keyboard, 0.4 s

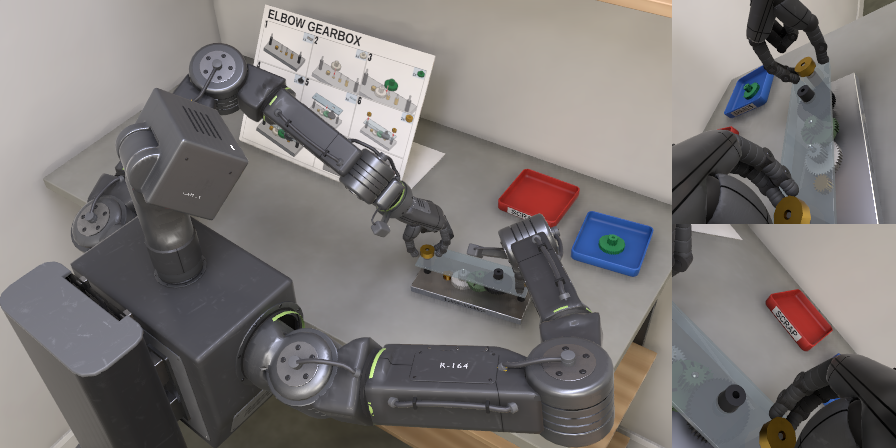R 229 990 887, -1 100 -2, 37 2 93, 28, tips 13 19 105, 20 60 106, 5 60 106, -8 33 53, -18 33 47. L 76 988 965, -2 100 1, -99 -2 -13, 28, tips 13 -19 104, 20 -59 105, 6 -59 105, -8 -34 53, -18 -33 48. Base. Camera 1909, -6 69 73, 100 8 0

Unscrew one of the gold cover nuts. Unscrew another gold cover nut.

R> e42 x2 thumb 0 1 0 index 0 -1 0 middle 1 -2 0 little 1 0 3 L> e42 x1 middle 0 1 0 ring 0 0 2 little 1 0 2
